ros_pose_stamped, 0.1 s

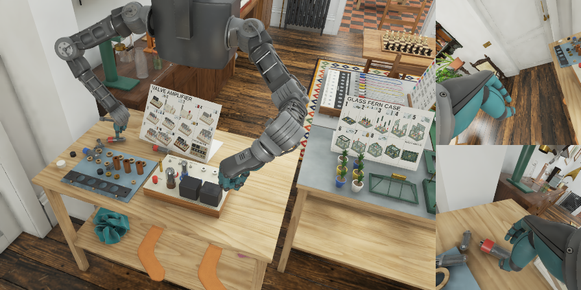R 119 -397 875, 9 -17 -98, -91 -42 -1, 44, tips 15 17 124, 24 77 126, 6 76 125, -10 40 66. L 652 371 1289, 2 -5 -100, -49 87 -5, 4, tips 15 -33 124, 16 -61 125, 7 -43 74, -10 -40 66. Base. Camera 1247 519 1936, -74 -24 -63, -33 94 3
right_pose: {position: {x: 0.1194, y: -0.3966, z: 0.8753}, orientation: {x: 0.839, y: -0.536, z: 0.081, w: 0.047}}
right_gripper: {position: 0.0444}
right_thumb: {thumb_x: 0.0153, thumb_y: 0.0171, thumb_z: 0.1240}
right_index: {index_x: 0.0238, index_y: 0.0765, index_z: 0.1257}
right_middle: {middle_x: 0.0061, middle_y: 0.0765, middle_z: 0.1253}
right_ring: {ring_x: -0.0101, ring_y: 0.0402, ring_z: 0.0657}
left_pose: {position: {x: 0.6520, y: 0.3710, z: 1.2895}, orientation: {x: -0.256, y: 0.966, z: -0.027, w: 0.002}}
left_gripper: {position: 0.0044}
left_thumb: {thumb_x: 0.0150, thumb_y: -0.0327, thumb_z: 0.1240}
left_index: {index_x: 0.0158, index_y: -0.0608, index_z: 0.1253}
left_middle: {middle_x: 0.0066, middle_y: -0.0433, middle_z: 0.0740}
left_ring: {ring_x: -0.0100, ring_y: -0.0401, ring_z: 0.0658}
base: {forward: 0.0000, left: 0.0000, turn_left: 0.000}

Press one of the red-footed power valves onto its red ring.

right_pose: {position: {x: 0.1184, y: -0.3964, z: 0.8733}, orientation: {x: 0.839, y: -0.536, z: 0.081, w: 0.048}}
right_gripper: {position: 0.0447}
right_thumb: {thumb_x: 0.0154, thumb_y: 0.0169, thumb_z: 0.1240}
right_middle: {middle_x: 0.0061, middle_y: 0.0768, middle_z: 0.1252}
right_ring: {ring_x: -0.0104, ring_y: 0.0403, ring_z: 0.0652}
left_gripper: {position: 0.0050}
left_thumb: {thumb_x: 0.0151, thumb_y: -0.0331, thumb_z: 0.1241}
left_index: {index_x: 0.0152, index_y: -0.0600, index_z: 0.1254}
left_middle: {middle_x: 0.0066, middle_y: -0.0432, middle_z: 0.0740}
left_ring: {ring_x: -0.0100, ring_y: -0.0402, ring_z: 0.0658}
